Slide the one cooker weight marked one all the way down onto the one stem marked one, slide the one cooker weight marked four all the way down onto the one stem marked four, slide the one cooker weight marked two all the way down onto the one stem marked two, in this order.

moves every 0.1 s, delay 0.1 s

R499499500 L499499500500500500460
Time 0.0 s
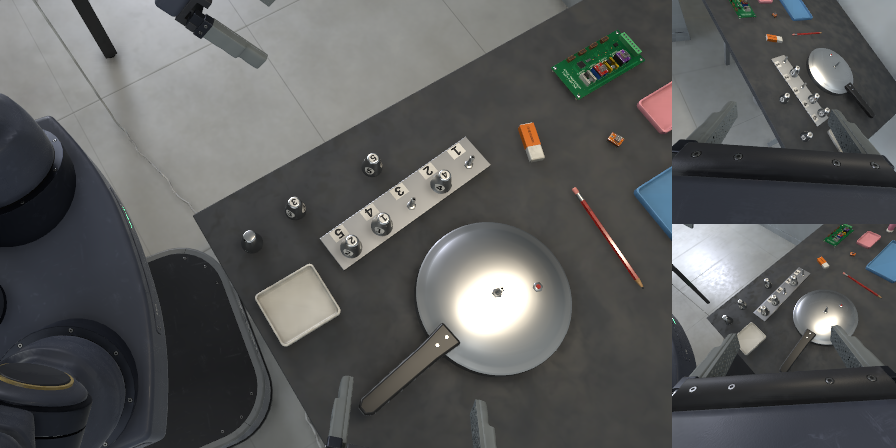C571 R517646261511565575598503483110e442571224 L479660370576561478495471404110e380570372

L503503494501500500460
L509508485502499501460
L511512480503499501460
L511512480503499501460
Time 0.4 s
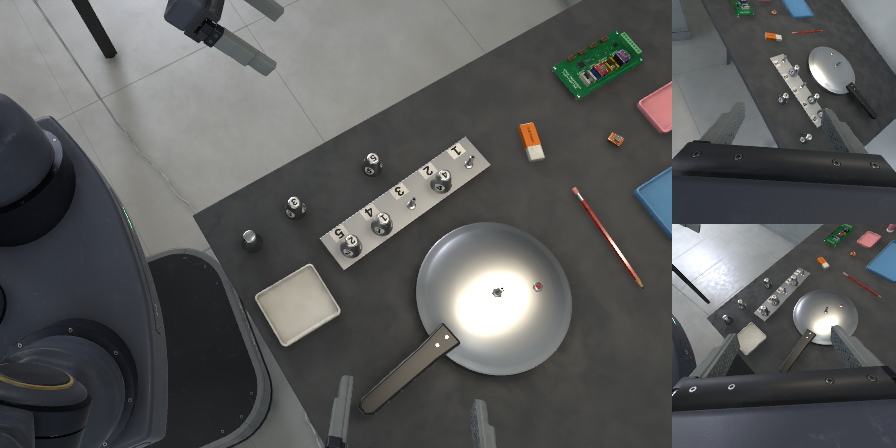C571 R517645261511565575598503483110e442571224 L482663366576562479496473404085e382570373

L510511481503499501468
L509511481503500501500
L509512481503500502500e528497486
L512513478503499502500e535495474
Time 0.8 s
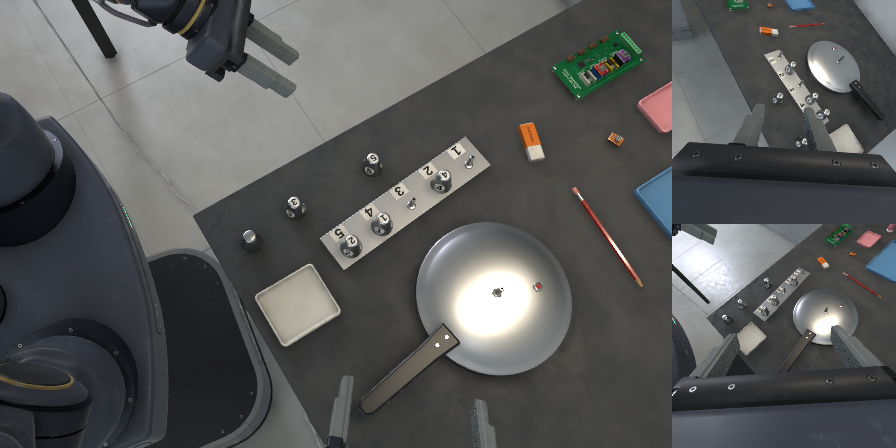C571 R517645261511565575598503483110e442571224 L487668358575564482497477403046e392571375

L515514474504498501500e539496465
L516517473505498501500e541498457
L519520470505498502500e543502442
L523524465506498502500e545508426
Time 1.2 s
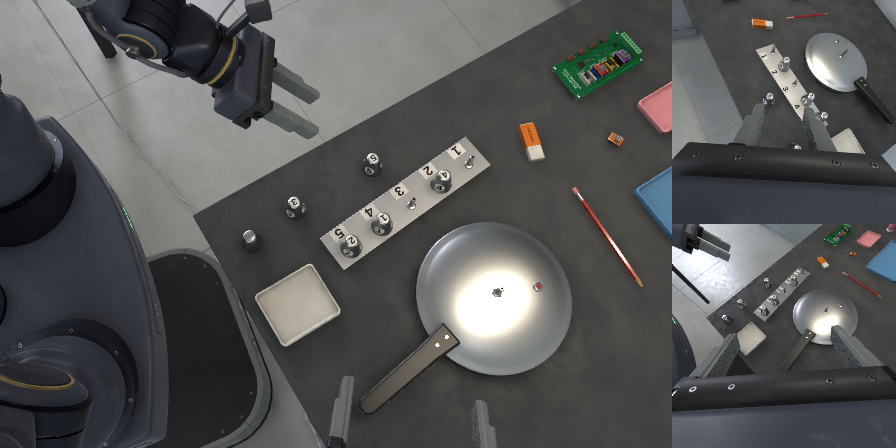C571 R517646261511565575598503483110e442571224 L494676346573568488500483401046e408569361

L525527463506498502500e540517418
L526530463506498503500e534526415
L527534468507498503500e529535422
L527536473507499502500e526540434
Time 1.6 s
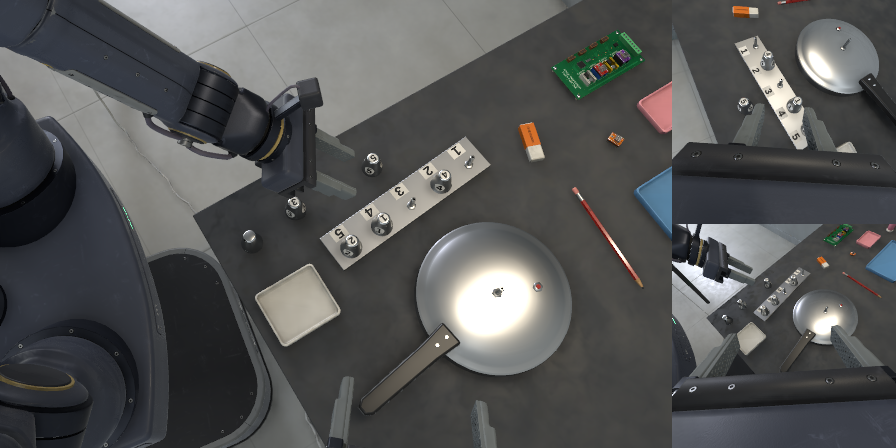C571 R518646260511565575598503483110e442571224 L505687333570571496503491400046e427576328

L522533483505499502500e521538451
L516526492503499502500e515532466
L509515498502499501500e509519482
L502505499
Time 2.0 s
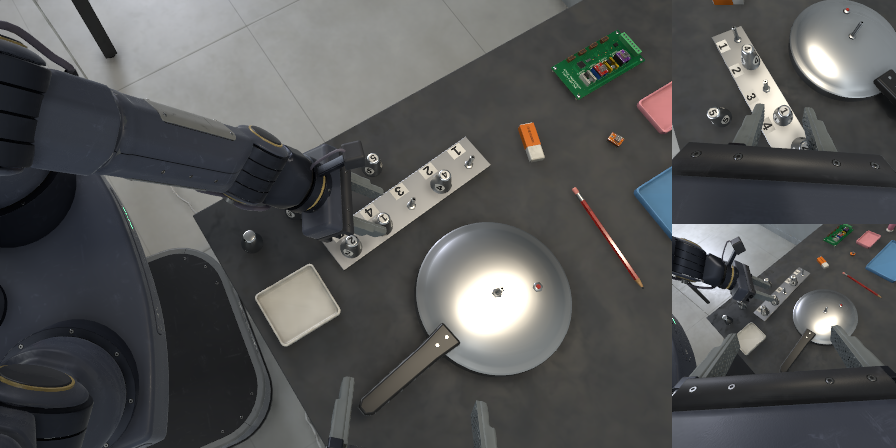C571 R518646260511565575598503483110e442571224 L516702324567574503505500400046e436592306

hold
hold
L499499501
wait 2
L498498502
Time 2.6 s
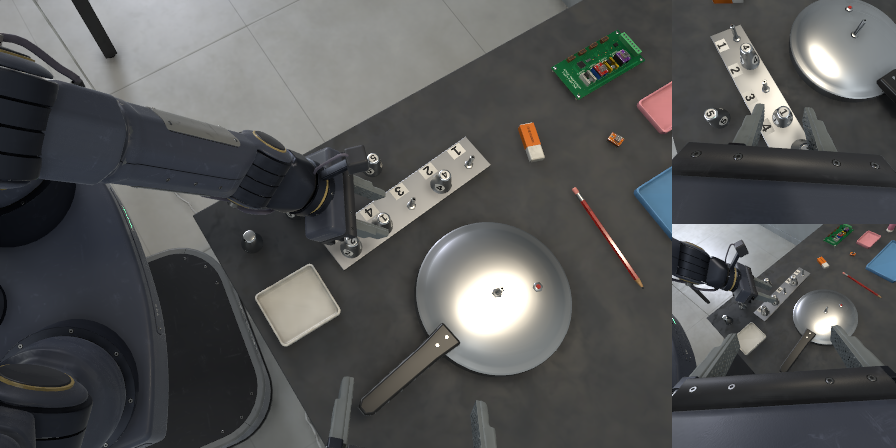C571 R517646260511565576598503483110e442571224 L516702324567574504505500400046e437594304

hold
hold
hold
L502508500
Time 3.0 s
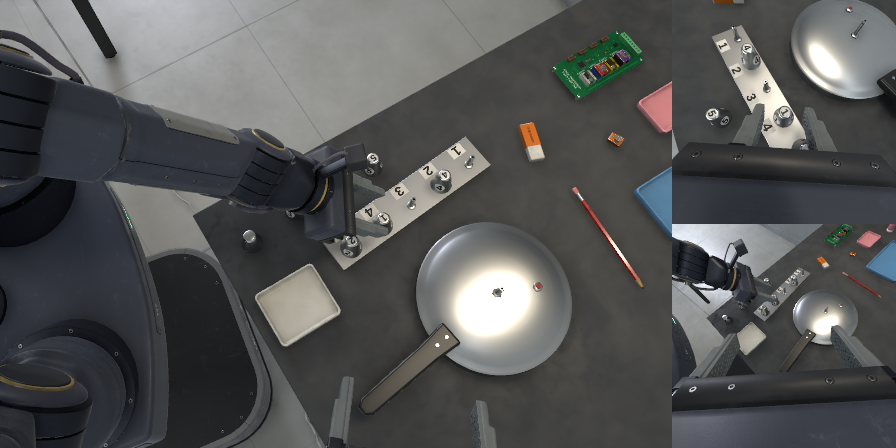C571 R517646260511565576598503483110e442571224 L516702325567574504505500400046e437593304

L505516500e509519488
L506519500e510524484
L505518500e508523484
L504514501e507519488
